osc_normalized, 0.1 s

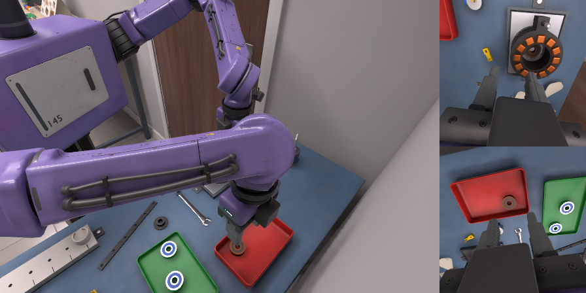R 608 -79 147, 0 1 -100, -38 -93 0, 44. L 506 129 124, 1 1 -100, -88 48 0, 42. Base. Camera 646 -289 544, -29 67 -68, 91 41 1

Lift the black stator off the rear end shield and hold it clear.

[0.000, 0.000, 0.000, 0.000, 0.000, 0.000, 0.07, -0.002, -0.001, -0.025, 0.000, 0.000, 0.000, 0.11, 0.000, 0.000, 0.000]
